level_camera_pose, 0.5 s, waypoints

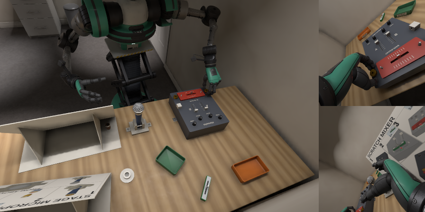R -221 531 551, 99 -16 2, 2 0 -100, 96, tips 15 -12 123, 21 106 124, 4 106 125, -13 107 122, -28 104 102. L 328 653 704, 0 100 -1, -33 1 95, 33, tips 15 -23 124, 24 -71 125, 6 -70 125, -10 -40 59, -22 -40 53. Base. Camera 744, 6 76 65, 100 -8 0
R445633388599484502502500400096t500500500i500500500m500500500r500500500l500500500 L582663426500600499467501595033t500500500i500500500m500500500r500500500l500500500 B500500500

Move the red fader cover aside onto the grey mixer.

L582655426500600499467501595034i499499500m501499500r500500505l501503505
